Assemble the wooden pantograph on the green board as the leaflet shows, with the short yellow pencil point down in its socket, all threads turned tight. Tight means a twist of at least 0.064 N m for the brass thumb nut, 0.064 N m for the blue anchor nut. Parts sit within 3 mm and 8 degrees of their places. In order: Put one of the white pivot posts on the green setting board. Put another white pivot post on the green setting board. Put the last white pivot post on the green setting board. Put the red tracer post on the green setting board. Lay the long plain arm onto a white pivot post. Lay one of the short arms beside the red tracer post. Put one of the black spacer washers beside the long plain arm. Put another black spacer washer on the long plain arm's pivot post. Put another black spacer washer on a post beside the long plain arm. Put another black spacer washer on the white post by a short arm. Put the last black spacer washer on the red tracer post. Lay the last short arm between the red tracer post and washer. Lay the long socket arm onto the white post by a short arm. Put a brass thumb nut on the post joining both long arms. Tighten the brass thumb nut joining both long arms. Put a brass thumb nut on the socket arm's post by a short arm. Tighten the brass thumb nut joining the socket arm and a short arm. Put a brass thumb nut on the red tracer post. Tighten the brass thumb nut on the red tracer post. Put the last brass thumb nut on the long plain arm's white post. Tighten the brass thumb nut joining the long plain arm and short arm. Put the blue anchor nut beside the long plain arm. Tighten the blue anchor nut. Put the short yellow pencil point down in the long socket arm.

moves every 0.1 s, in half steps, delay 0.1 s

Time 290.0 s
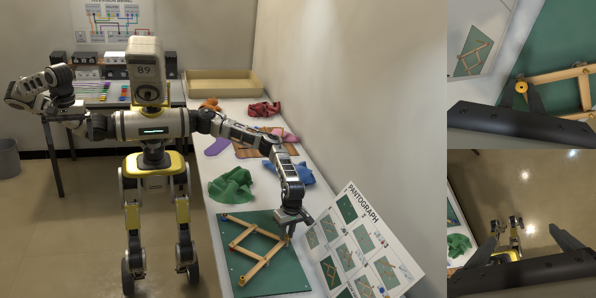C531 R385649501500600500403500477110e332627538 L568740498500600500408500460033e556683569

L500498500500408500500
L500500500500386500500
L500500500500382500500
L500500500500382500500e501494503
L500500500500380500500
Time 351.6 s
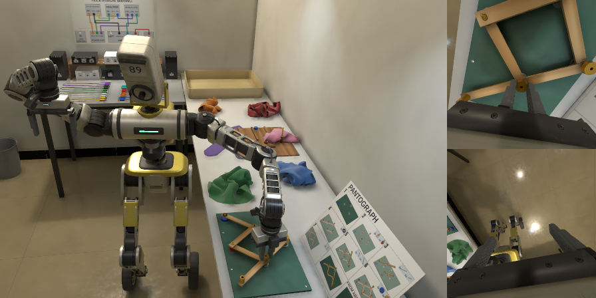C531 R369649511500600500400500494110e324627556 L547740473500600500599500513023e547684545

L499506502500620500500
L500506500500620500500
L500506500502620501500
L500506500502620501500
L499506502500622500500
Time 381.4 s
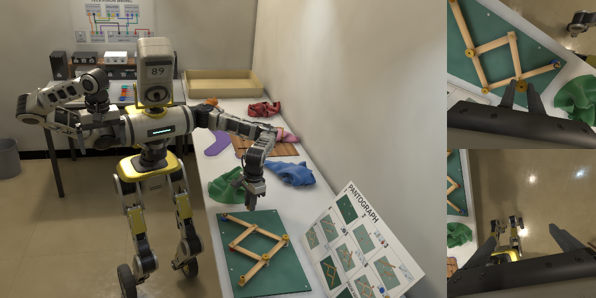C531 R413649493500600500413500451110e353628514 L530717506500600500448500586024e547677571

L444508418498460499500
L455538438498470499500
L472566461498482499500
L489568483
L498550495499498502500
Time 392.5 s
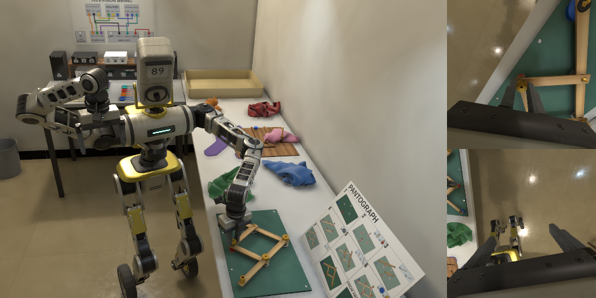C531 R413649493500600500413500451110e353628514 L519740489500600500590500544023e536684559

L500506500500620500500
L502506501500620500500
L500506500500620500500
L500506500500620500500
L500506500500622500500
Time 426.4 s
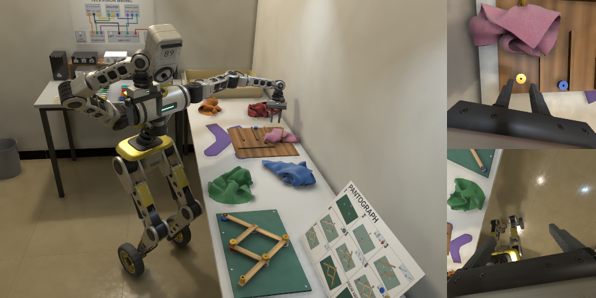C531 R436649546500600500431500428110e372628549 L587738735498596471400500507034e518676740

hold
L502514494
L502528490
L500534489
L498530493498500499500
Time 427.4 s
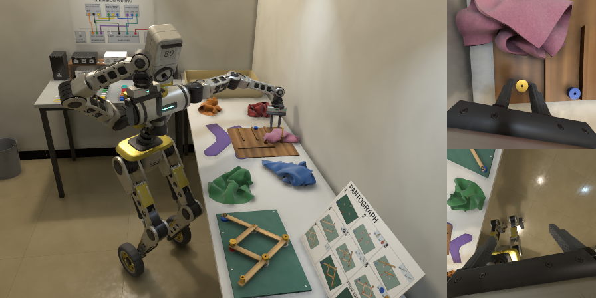C531 R436649546500600500431500428110e372628549 L587748733498595470400500507034e519677738

hold
L500498500500500500467
hold
L500500500
hold
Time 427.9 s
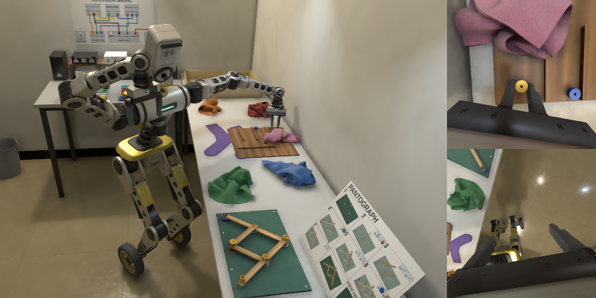C531 R436649546500600500431500428110e372628549 L587748733498595470400500507024e519677738

hold
hold
L499478504
L493456508
L476438517504498501500
L457430522508494501500
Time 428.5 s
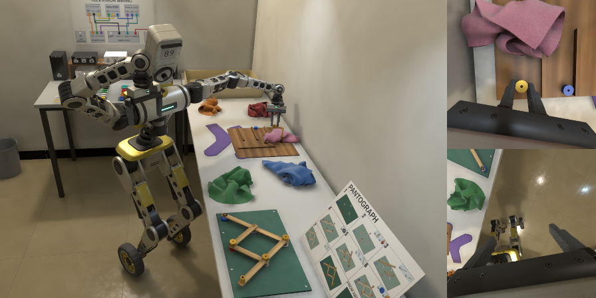C531 R436649546500600500431500428110e372628549 L586742734498596471400500507024e518676740

Re500498500 L436430522515490501500e422500553
L419436516519486501500e409500553
L409444502521486502500e410496545
L406454489521486502500
L403464478518488503500
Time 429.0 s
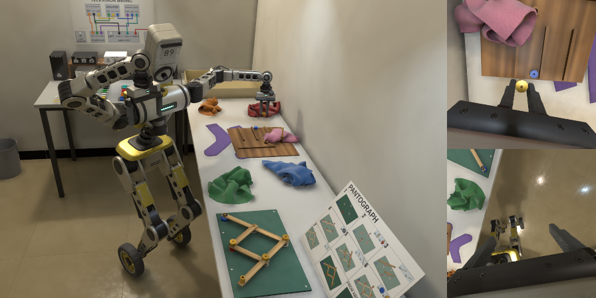C531 R436649546500600500431500428110e372628549 L567725737501599486400500497024e497675752

L403470467516490504500
L417472455514492503500e451494511
L437472446512496502500
L471482425506502502500
L498496400500510504500
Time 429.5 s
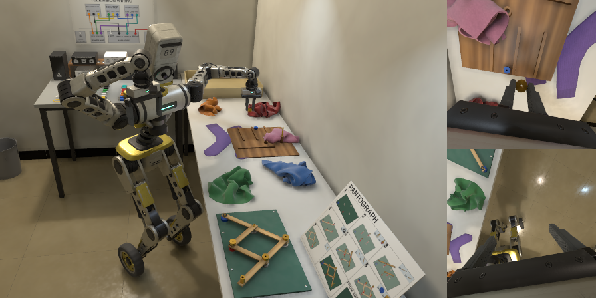C531 R436649546500600500431500428110e372628548 L546717726501600501401501489024e481673757

L513502389499514504500
L515502388497512501500e580504475
L514500390498512499500e583506468
L516500392500512500500e585506462
L514500392500514500500e586506454
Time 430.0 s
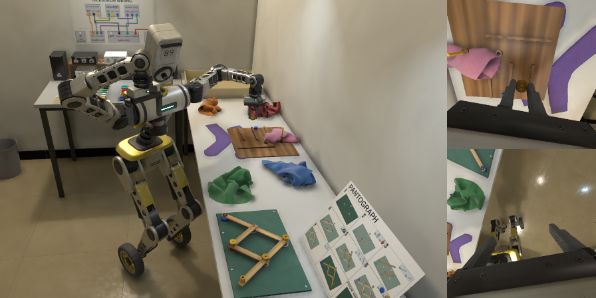C531 R436649546500600500431500428110e372628548 L550716698500600500400500500024e499672751

L514500392498514499500
L516500392498512499500
L516500392500512500500
L514500392500512500500
L514500392498512499500
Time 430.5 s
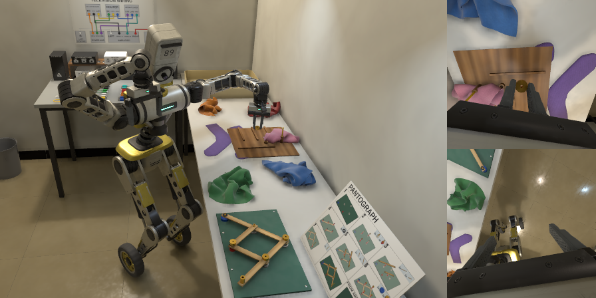C531 R436649546500600500431500428110e372628548 L554717666499600501401499513024e527674731

L515500394498512499500
L513500398500512500500
L512500419500510500500
L507500443498508499500
L504500472
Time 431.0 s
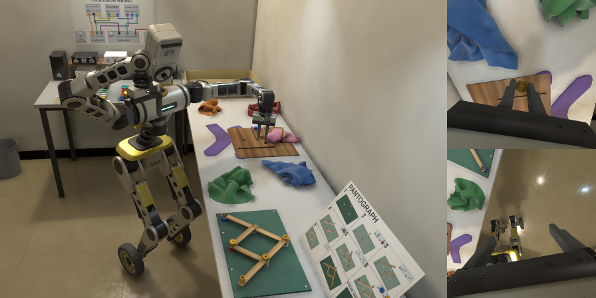C531 R436649546500600500431500428110e372628548 L557717642499600500403499523024e539677710

hold
hold
hold
B500500497
B500500488
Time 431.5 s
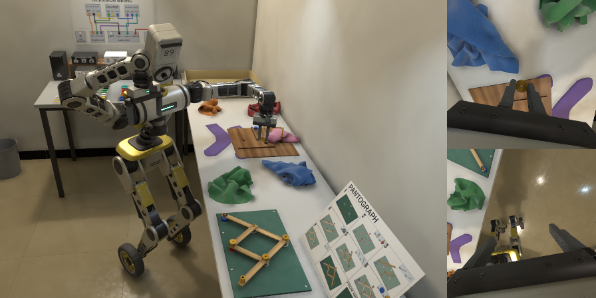C531 R436649546500600500431500428110e372628548 L558717641500600500403500523024e539677709

B500500475
R498500499 L499500497 B500500462
B500500451
R498500499 B500500441
B500500433
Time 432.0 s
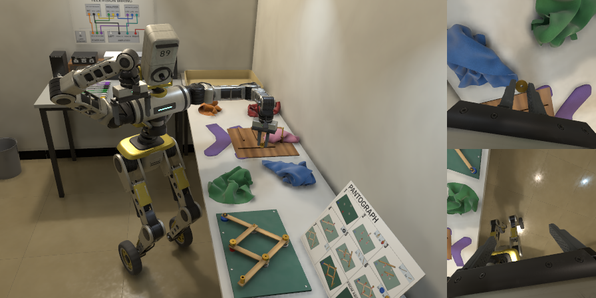C531 R419649545500600500421500439110e357628557 L555717621499600500407499538024e547677691

R498500499 L499498497 B500500427
B500500424
B500500423
B500500425
B500500429
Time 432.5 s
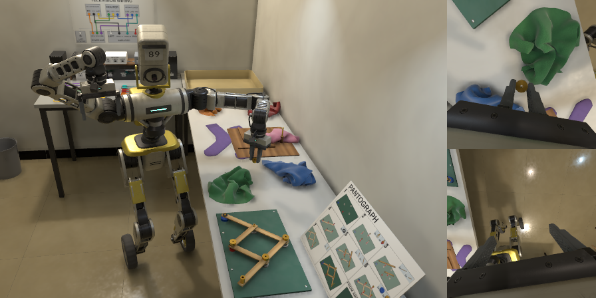C531 R390649550500600500407500463110e333628579 L541716585499600500421499562024e553677654

B500500435
B500500443
L501500503 B500500453
R502500501 B500500465
B500500478
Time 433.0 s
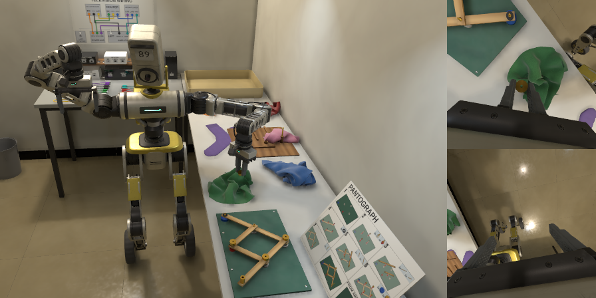C531 R371649558500600500402500481110e322628595 L526716564500600500434500575024e551677632

L502500501 B501500491
R503500499 B507500499
L502502501 B519500501
L501502498 B534500500
B547500499
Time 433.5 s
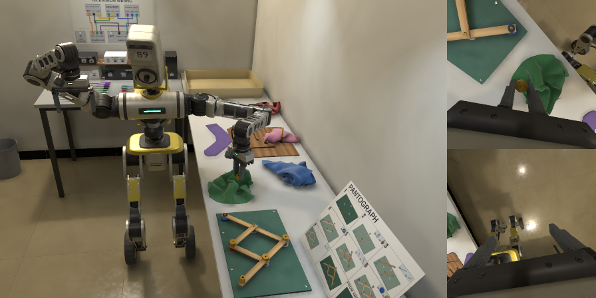C531 R371649552500600500401500484110e321628592 L526716555500600500436500577024e552677620

B556500500
B561500500
B562500500
B560500499
B555500500
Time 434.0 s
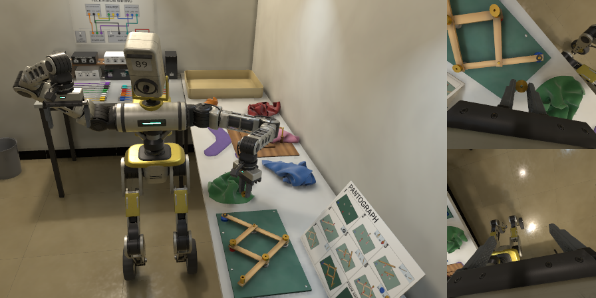C531 R376649520500600500401500484110e327628561 L531717523500600500436499577024e557677589

B547500500
B535500500
B522500500
hold
B500500507
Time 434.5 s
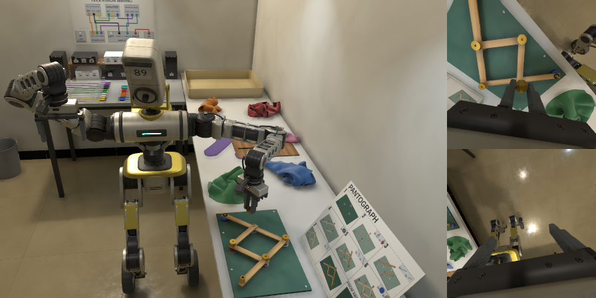C531 R379649503500600500401500484110e329628544 L533717506499600501436499577024e560677572

B498500520
L501500503 B500500534
B501500546
R503500499 L502500501 B501500556
L502500501 B500500565
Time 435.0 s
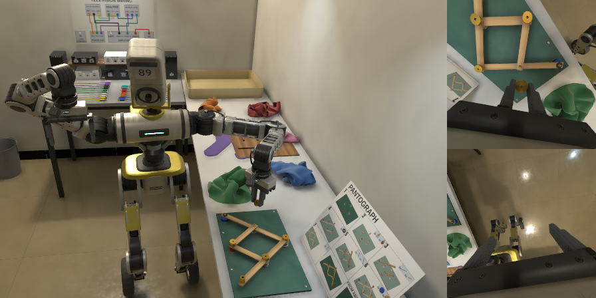C531 R391649498500600500404500471110e337628532 L544716522500600500426500568024e562677590

B500500572
B500500576
L499500502 B501500577
B500500576
B500500572
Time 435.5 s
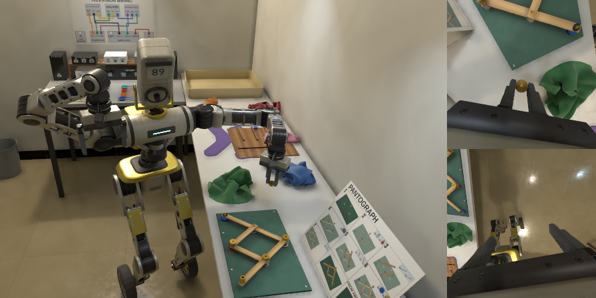C531 R420649491500600500416500446110e359628508 L561717556500600500411500545024e558677627

R500500500 B500500566
B500500558
L501500498 B500500549
B500500537
R498500499 B500500524
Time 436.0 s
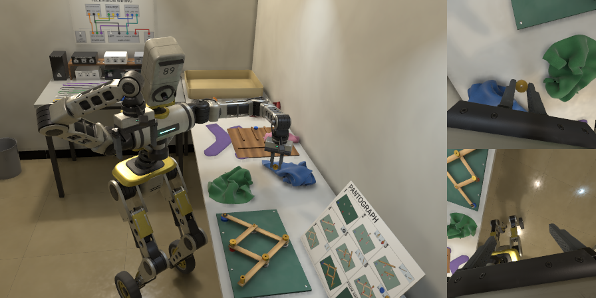C531 R441649491500600500428500431110e376628497 L566717582499600500404500527024e551677649

L499500497 B500500510
R496500499 L500500496
hold
hold
hold
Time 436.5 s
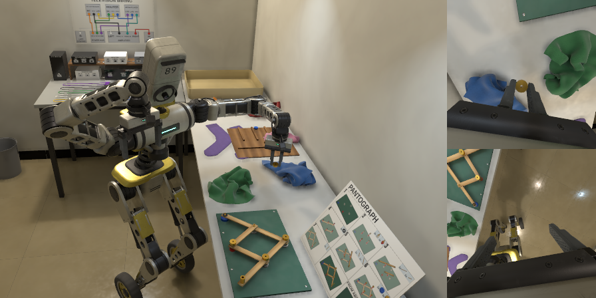C531 R443649491500600500430500429110e380628494 L567717585499600500403500524024e549677653

L493500480497502501500
L483500455495506502500
L473500430492510503500
L466500414490512505500
L464500405490514505500
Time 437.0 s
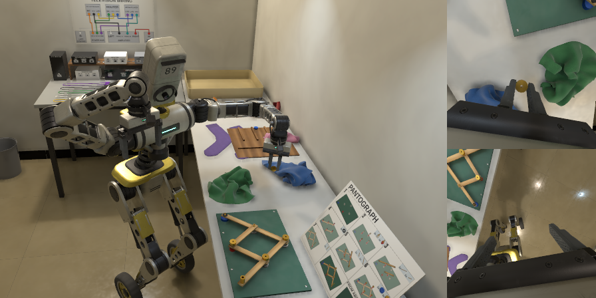C531 R443649491500600500430500429110e380628494 L563717574497600496404499529024e551677647

L463500402490514505500
L463500402488514504500
L464500403488514504500
L464500403488514504500
L463498402488512504500
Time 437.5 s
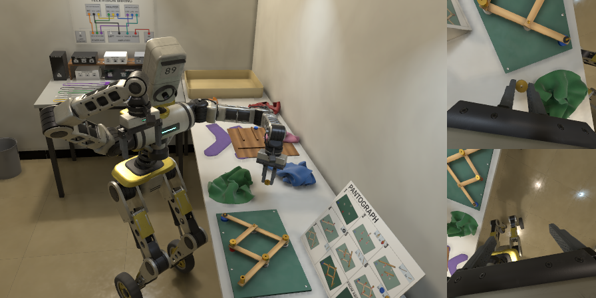C531 R443649491500600500430500429110e380628494 L552717545492599486410498543024e553680623

L463498402488512504500
L462498404489514506500
L462502404487514506500
L464510409488514504500
L475540432490510503500
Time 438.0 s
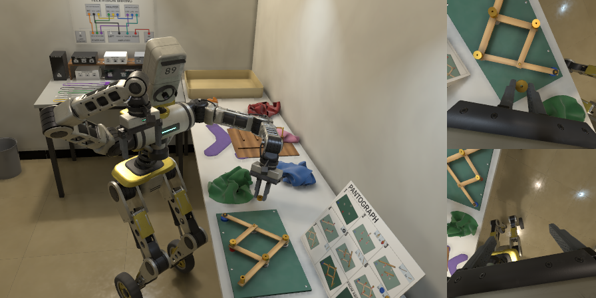C531 R443649491500600500430500429110e380628494 L543717522485596478415499553024e550681606

L486566458
L494568483
L498550495
L500526500
hold
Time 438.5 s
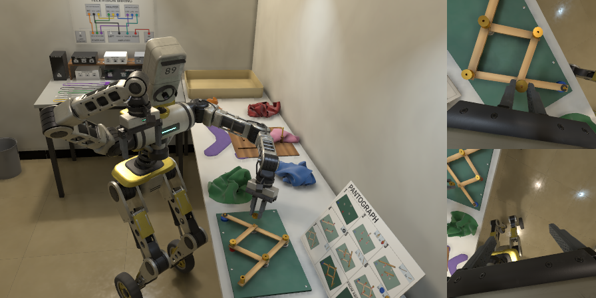C531 R443649491500600500430500429110e380628494 L540731514483596476417500556024e547687599

hold
L501498503500502500500
hold
L500500500
hold
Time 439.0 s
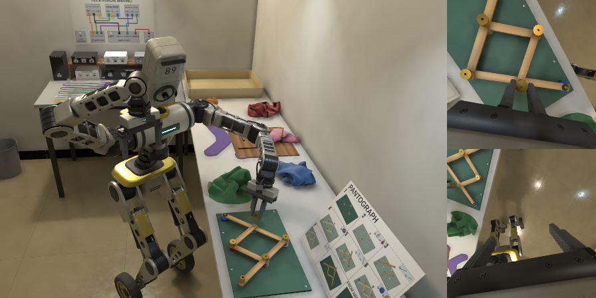C531 R443649491500600500430500429110e380628494 L540731514483596476417500556024e547687599

hold
hold
L498500499
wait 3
L500502500
L501506498
L503510499
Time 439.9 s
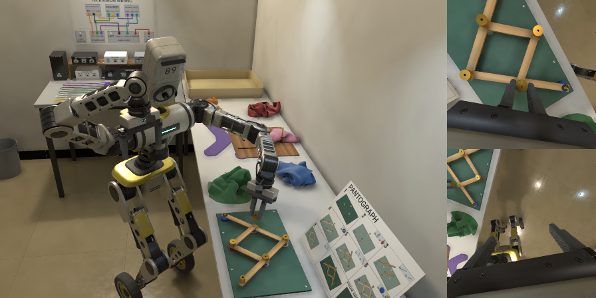C531 R443649491500600500430500429110e380628494 L540731514483596476417500556024e546688599

L502512501
L499510502
L499510502
L500510500
L500512500
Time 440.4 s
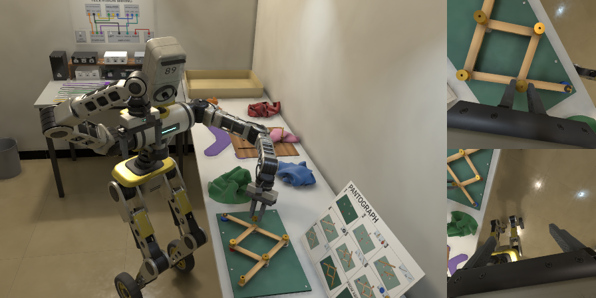C531 R443649491500600500430500429110e380628494 L540734514483596476417500556024e546689599

L500510500
L500510500
L501510498
L500510500
L500510500
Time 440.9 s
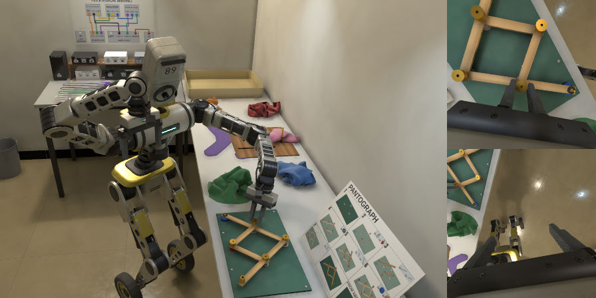C531 R443649491500600500430500429110e380628494 L540737514483596476417500556024e546690599

L500510500
L500510500
L500510500
L500508500
hold
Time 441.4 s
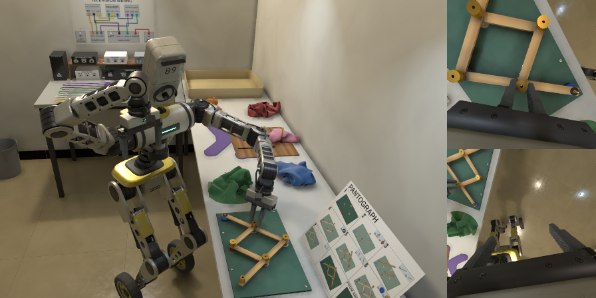C531 R443649491500600500430500429110e380628494 L540740514483596476417500556024e546691599

hold
L500500500500500500510
L500500500500500500509
hold
hold
L502500501503498499500
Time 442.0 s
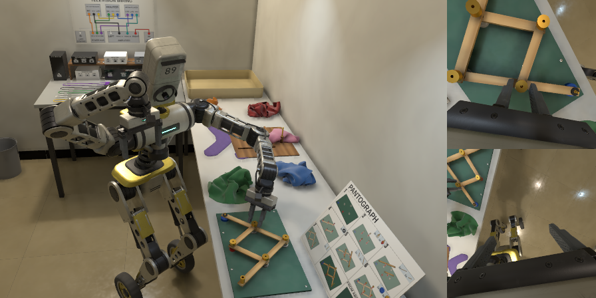C531 R443649491500600500430500429110e380628494 L540740514483596476417500556033e546692599

L502500501514494491500
L501500498529490481500
L497500497534488479500
L500500500531488480500
L501498503518492487500
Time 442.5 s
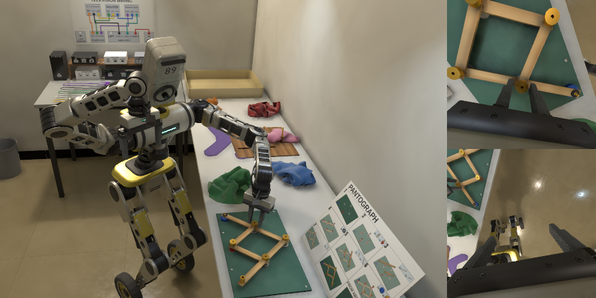C531 R443649491500600500430500429110e380628494 L540740514495599491414500551033e542687591

L500498500507498494500
L500500500
hold
L500500500500500500467
hold
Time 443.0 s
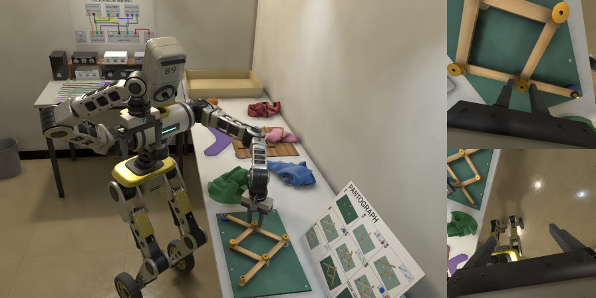C531 R443649491500600500430500429110e380628494 L540740514501600500412501548033e540686586

hold
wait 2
L500504500
L500508500499508502500
L500508500499548502500
L500508500500590500500
